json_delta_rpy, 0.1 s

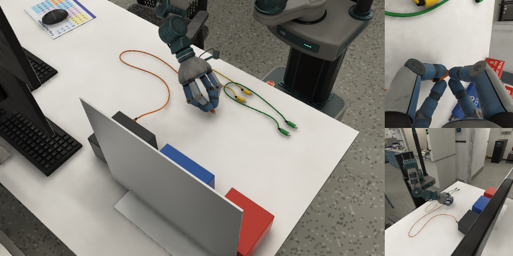R 628 21 49, 20 76 -62, 79 25 56, 12, tips 0 -19 157, 13 0 155, 0 12 155, -19 0 156. Camera 1213 536 994, -41 -42 -81, -68 73 -4

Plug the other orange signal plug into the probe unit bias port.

{"arm": {"grip": 0.05}}
